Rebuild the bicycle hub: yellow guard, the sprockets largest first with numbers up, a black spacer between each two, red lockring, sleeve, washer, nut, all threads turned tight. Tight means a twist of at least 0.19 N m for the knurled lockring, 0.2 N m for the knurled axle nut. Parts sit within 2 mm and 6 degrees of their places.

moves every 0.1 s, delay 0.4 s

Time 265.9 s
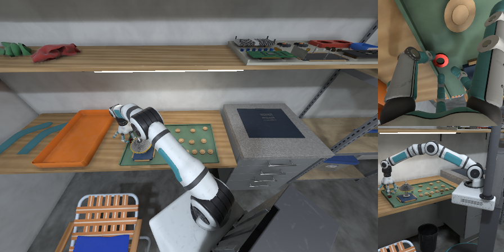C545 R391683401500600500532500405048t500468647i611464631m519526646r481526646l387464629e461583337

hold
hold
Rt500502500i502499498m499499500r501499500
Rt500505500m497496500r503496500
Rt500508500m495493500r505493500
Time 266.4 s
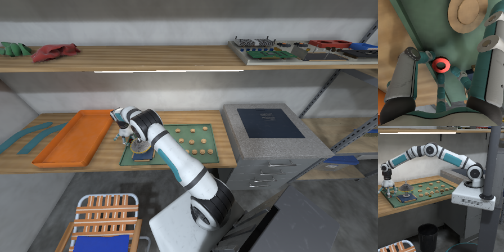C545 R390689400500600500535500406048t500468646i611464631m519526646r481526646l387464629e460586337

R502501499500500500500t500505500i501500499m497496500r502496500
Rt500506499m497496500r503496500
Rt500502499m499499500r501499500
Rt500505498i499500501m498497499r502498499l503501502
Ri498501502l505501504
R502501499i497501503l506502505
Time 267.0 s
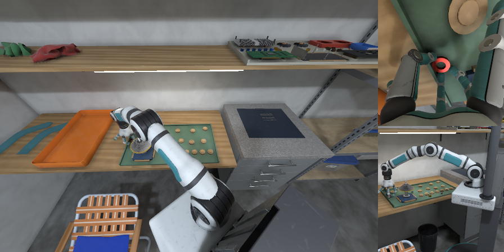C545 R390689401500600501535501406038t500472647i612463630m516522647r484521647l387464629e460586337

R502497499i497501503m498498499l505501504
R502493499l505501504
R501487499r502498499l505501504
R501484500
R501485500
R502490500
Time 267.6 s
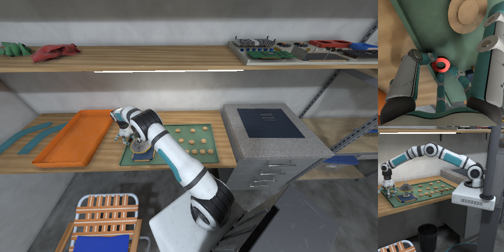C545 R390689400500600500535500406037t500473647i609465633m516521647r484521647l393465634e460585337

R502495500
hold
hold
hold
R501496499
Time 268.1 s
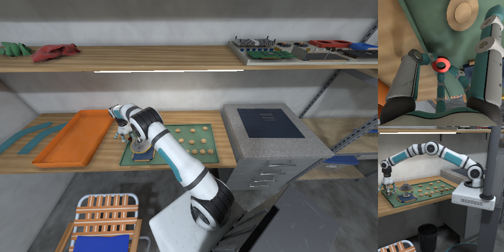C545 R391683400500600500535500406037t500473647i607465635m516521647r484521647l397466638e461582336

R502492499
R504486498500499500500
R508481498500498500500
R515476495500498500500i500500499m497498498r503498498l501501501
R522473493500498500500
R529470491500498500500
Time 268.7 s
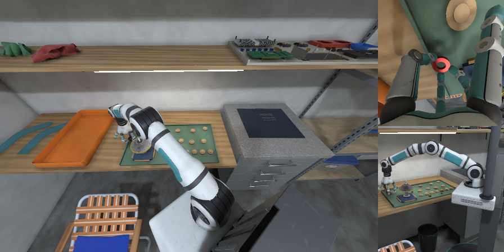C545 R391681400500600500535500406037t500473647i606465635m516521647r484521647l398466638e461582336

R534467489500498500500
R537465488
R537464488499498500500
R536465488
R535467488500498499500
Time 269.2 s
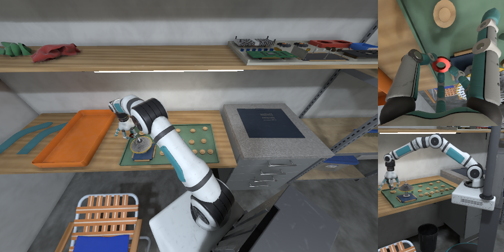C545 R399669397500600500538500408037t500473647i603467638m515522646r485521646l398467638e468568332

R531470488500498499500
R527473488499498500500
R522476487499498500500
R517480486
R510485485500498499500
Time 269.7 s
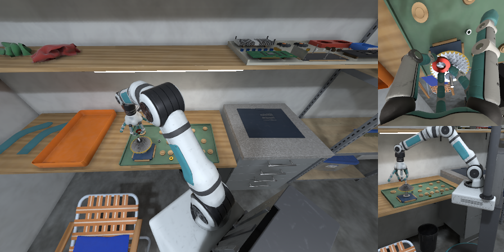C545 R420649391500600501542501409037t500473647i602467638m515522646r485521646l398467639e486548320

R502491485
R493498484500498500500
R487505485499498500500
R485512487499498500500
R487519490500498500500
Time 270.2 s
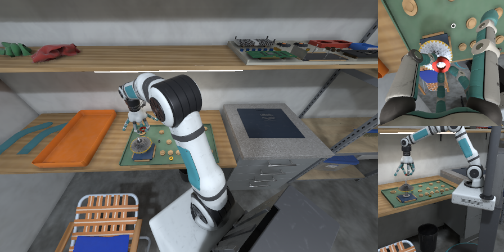C545 R428640384500600500544500410037t500473647i602467638m515522646r485521646l398467639e492542313

R492523494
R497522497500498500500
R500519499r503499500l500500499
R501515499500498501500
R501510499
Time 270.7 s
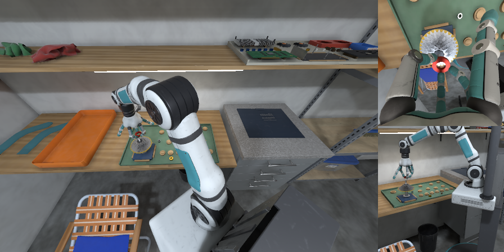C545 R422644377500600500548500412037t500473647i602467638m515522646r485521646l398467639e490543312

R501505500
R501502500t500503499r503497498
hold
hold
hold
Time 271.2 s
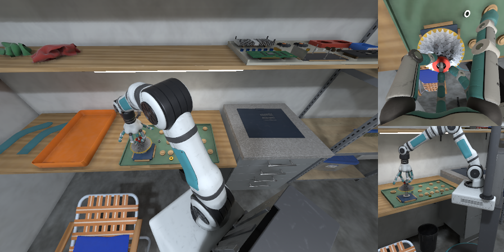C545 R420654376500600500550500414037t500474647i602467638m515522646r485522647l399467638e486545314

R502499500
R502501500
hold
R501502499
hold
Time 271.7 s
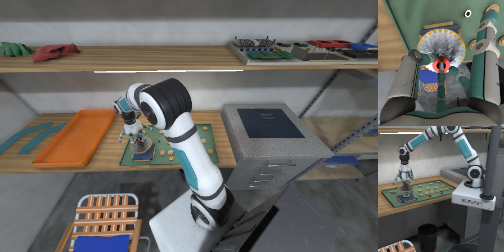C545 R420655376500600500550500414037t500473647i602467638m515522646r485521647l399467638e486545314

R501500500
hold
hold
R502500500500521500500t500506497i503499497m496495498r504496498l502500502
R502500500500543500500t500508496i501500499m495494497r505495497l503501502
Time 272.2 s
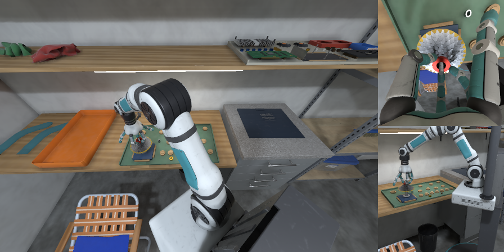C545 R420656376500600500550500414037t500473647i602467638m515522646r485521646l399467638e486545314

R502500500500552500500i499500500r505494497l505502503
R501499499500552500500t500509496m494493496r506493496l507502504
R501499499500552500500t500510496i501500499m493492496r506492496
R502499499500553500500l505501503
R502499499500553500500i503499498m493493496l505502503
R502500500500552500500t500511495
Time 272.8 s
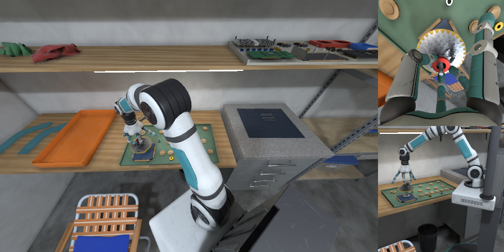C545 R420656376500600500483500401036t500474646i598468641m515521646r486521646l403469641e486545314

R502500500500552500500
R501499499500553500500
R501499499500553500500
R501500499500552500500
R501500499500552500500
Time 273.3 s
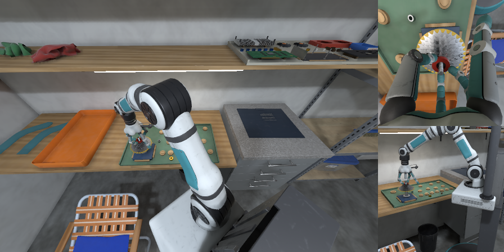C545 R420656376500600500414500450035t500474646i597468642m515521646r485520646l409471644e486545314

R501499499500553501500
R501499499500553501500
R501499499499552500500
R501500499499552500500
R501500499500553500500
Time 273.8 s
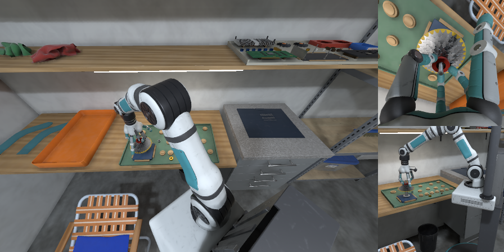C545 R420656376500600500410500543035t500474646i598468641m514521646r485520646l410471645e486545314

R501499499500553500500
R501499499500552501500
R501499499500552501500
R501499500500553500500
R500499500500553500500
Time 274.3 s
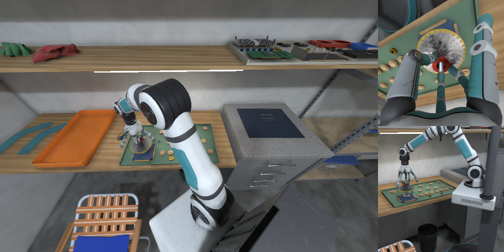C545 R420656376500600500486500599035t500475646i598468641m515521646r485521646l410471645e486545314

R500499500500552500500
R501499500500552501500t500509496r507492495l501500501
R501499500500553501500
R501499500500553500500
R501499500500552500500
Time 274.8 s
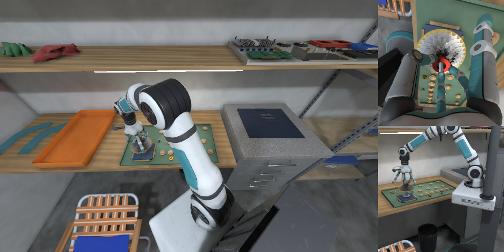C545 R420656376500600500574500567035t500475646i598468641m515521646r485521646l410471645e486545315

R501499500500552500500r506493496
R501499500500539500500t500504498i501500499m497496498r503496498
Rt500499500i501500500m499500500r499500500
Rm500501500
R502500500m500501500r500501500
